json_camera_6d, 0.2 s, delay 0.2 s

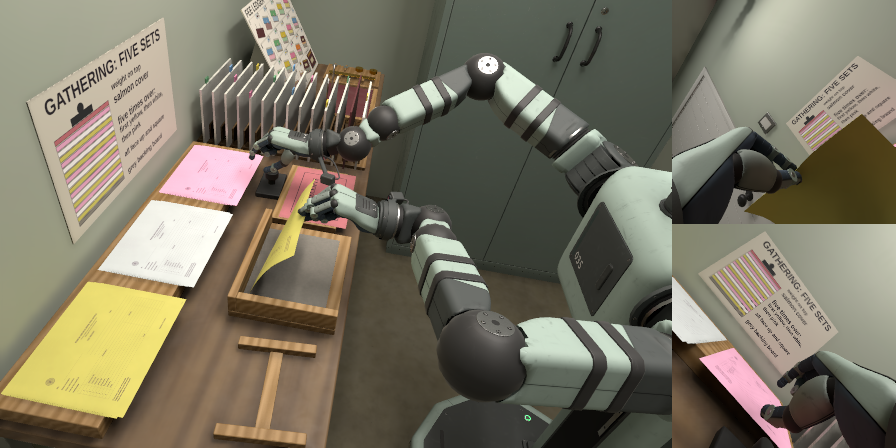R -158 -130 970, -72 48 51, -68 -63 -38, 16, tips 13 19 105, 13 59 105, 5 36 63, -8 34 56. L -49 -18 750, -90 25 36, 44 60 67, 0, tips 12 -31 106, 14 -42 105, 5 -37 57, -9 -35 51. Base. Camera 610, 11 -77 -63
{"right": {"position": [-0.158, -0.130, 0.970], "rotation": [-0.138, 0.616, -0.775, -0.681, -0.628, -0.378], "gripper": 0.016, "thumb": [0.013, 0.019, 0.105], "index": [0.013, 0.059, 0.105], "middle": [0.005, 0.036, 0.063], "ring": [-0.008, 0.034, 0.056]}, "left": {"position": [-0.049, -0.018, 0.750], "rotation": [0.048, -0.756, 0.653, 0.437, 0.604, 0.666], "gripper": 0.000, "thumb": [0.012, -0.031, 0.106], "index": [0.014, -0.042, 0.105], "middle": [0.005, -0.037, 0.057], "ring": [-0.009, -0.035, 0.051]}, "base": [0.000, 0.000, 0.000]}

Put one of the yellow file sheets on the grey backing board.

{"right": {"position": [-0.158, -0.130, 0.970], "rotation": [-0.138, 0.617, -0.775, -0.681, -0.627, -0.378], "gripper": 0.016, "thumb": [0.012, 0.019, 0.105], "index": [0.013, 0.059, 0.105], "middle": [0.005, 0.037, 0.062], "ring": [-0.008, 0.034, 0.056]}, "left": {"position": [-0.014, 0.047, 0.787], "rotation": [0.056, -0.747, 0.662, 0.503, 0.594, 0.628], "gripper": 0.000, "thumb": [0.013, -0.041, 0.103], "index": [0.015, -0.035, 0.103], "middle": [0.005, -0.037, 0.058], "ring": [-0.008, -0.035, 0.051]}, "base": [0.000, 0.000, 0.000]}
